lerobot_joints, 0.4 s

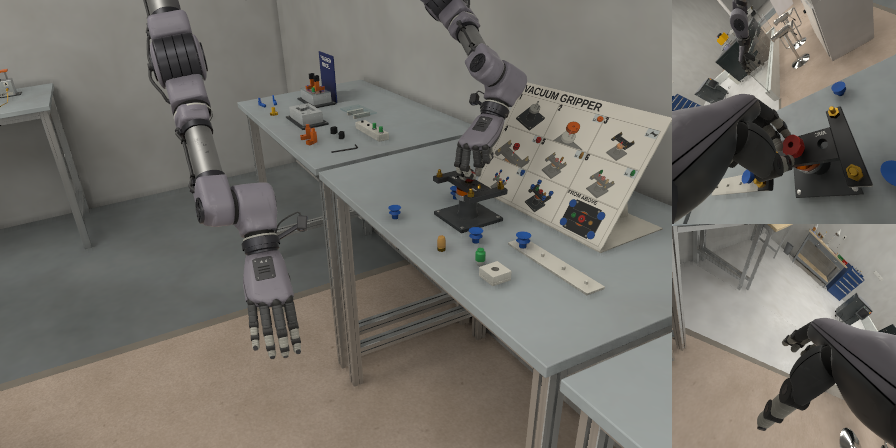R joints 43 -5 10 164 17 -164, 617 -95 44, 0 0 -100, 100 0 0, 96, tips 15 -12 123, 26 105 124, 5 106 125, -16 106 122, -40 102 103. L joints -27 49 101 83 -52 -73, 286 415 120, 3 1 -100, -47 88 0, 17, tips 12 -31 123, 22 -69 125, 5 -56 122, -12 -43 56, -28 -40 51. Torso joints 715. Base. Camera 1408 -142 640, -87 17 -46, 23 97 -8
{"right_j1.pos": 43.1, "right_j2.pos": -4.6, "right_j3.pos": 9.9, "right_j4.pos": 163.9, "right_j5.pos": 16.7, "right_j6.pos": -164.1, "right_grip.pos": 100, "right_thumb_x.pos": 15.0, "right_thumb_y.pos": -12.0, "right_thumb_z.pos": 123.1, "right_index_x.pos": 25.9, "right_index_y.pos": 105.4, "right_index_z.pos": 124.4, "right_middle_x.pos": 5.0, "right_middle_y.pos": 106.2, "right_middle_z.pos": 125.3, "right_ring_x.pos": -16.1, "right_ring_y.pos": 106.2, "right_ring_z.pos": 121.7, "right_little_x.pos": -39.7, "right_little_y.pos": 102.0, "right_little_z.pos": 103.2, "left_j1.pos": -26.9, "left_j2.pos": 49.0, "left_j3.pos": 101.0, "left_j4.pos": 82.7, "left_j5.pos": -51.6, "left_j6.pos": -72.6, "left_grip.pos": 18, "left_thumb_x.pos": 11.7, "left_thumb_y.pos": -30.7, "left_thumb_z.pos": 123.0, "left_index_x.pos": 22.5, "left_index_y.pos": -69.4, "left_index_z.pos": 125.2, "left_middle_x.pos": 5.0, "left_middle_y.pos": -56.4, "left_middle_z.pos": 122.0, "left_ring_x.pos": -11.7, "left_ring_y.pos": -42.5, "left_ring_z.pos": 55.9, "left_little_x.pos": -27.8, "left_little_y.pos": -40.4, "left_little_z.pos": 50.6, "t1.pos": 715.2, "forward.pos": 0.0, "left.pos": 0.0, "turn_left.pos": 0.0}

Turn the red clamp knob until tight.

{"right_j1.pos": 45.0, "right_j2.pos": -4.5, "right_j3.pos": 6.0, "right_j4.pos": 162.1, "right_j5.pos": 14.9, "right_j6.pos": -162.0, "right_grip.pos": 100, "right_thumb_x.pos": 15.0, "right_thumb_y.pos": -11.9, "right_thumb_z.pos": 123.1, "right_index_x.pos": 25.9, "right_index_y.pos": 105.4, "right_index_z.pos": 124.4, "right_middle_x.pos": 5.0, "right_middle_y.pos": 106.2, "right_middle_z.pos": 125.3, "right_ring_x.pos": -16.1, "right_ring_y.pos": 106.2, "right_ring_z.pos": 121.8, "right_little_x.pos": -39.7, "right_little_y.pos": 102.0, "right_little_z.pos": 103.2, "left_j1.pos": -27.7, "left_j2.pos": 48.7, "left_j3.pos": 101.5, "left_j4.pos": 82.3, "left_j5.pos": -51.7, "left_j6.pos": -72.0, "left_grip.pos": 35, "left_thumb_x.pos": 14.8, "left_thumb_y.pos": -21.3, "left_thumb_z.pos": 123.5, "left_index_x.pos": 23.6, "left_index_y.pos": -76.0, "left_index_z.pos": 125.0, "left_middle_x.pos": 5.0, "left_middle_y.pos": -70.5, "left_middle_z.pos": 123.9, "left_ring_x.pos": -11.7, "left_ring_y.pos": -41.5, "left_ring_z.pos": 59.4, "left_little_x.pos": -27.8, "left_little_y.pos": -39.4, "left_little_z.pos": 53.6, "t1.pos": 715.2, "forward.pos": 0.0, "left.pos": 0.0, "turn_left.pos": 0.0}
